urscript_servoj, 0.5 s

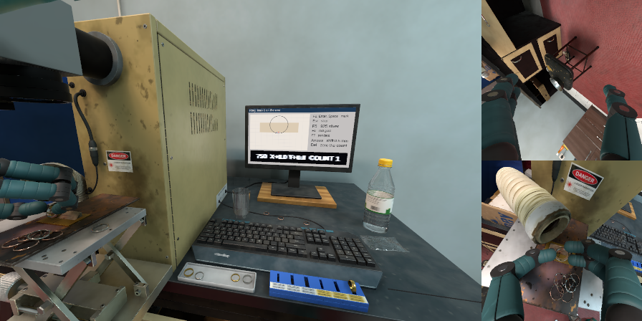R joints 117 7 -105 72 73 -98 -158, 535 14 955, 55 -57 -61, -51 -81 31, 13, tips 0 -16 130, 12 12 129, -12 16 131. L joints -48 15 -4 98 -25 20 -2, 94 322 613, 82 -8 -57, -41 60 -68, 126, tips 0 75 145, 12 -74 147, -12 -74 147. Torso joints 469. Base. Head -36 12. Camera 183 -55 1073, 79 -58 -21, -59 -81 0
servoj([2.0353, 0.1153, -1.8336, 1.2546, 1.2798, -1.7067, -2.7497]) # right
rq_move(229) # right
set_thumb([0.000, -0.016, 0.130]) # right
set_index([0.012, 0.012, 0.129]) # right
set_middle([-0.012, 0.016, 0.131]) # right
servoj([-0.8419, 0.2592, -0.0697, 1.7148, -0.4319, 0.3543, -0.0313]) # left
rq_move(0) # left
set_thumb([0.000, 0.075, 0.145]) # left
set_index([0.012, -0.074, 0.147]) # left
set_middle([-0.012, -0.074, 0.147]) # left
set_torso([0.469])
set_base([0.000, 0.000, 0.0000])
set_head([-0.6292, 0.2083])

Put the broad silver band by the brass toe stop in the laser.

servoj([2.0297, 0.1262, -1.8390, 1.2475, 1.2790, -1.6939, -2.7959]) # right
rq_move(255) # right
set_thumb([0.000, -0.013, 0.127]) # right
set_middle([-0.012, 0.010, 0.128]) # right
set_base([0.000, 0.000, -0.0001])
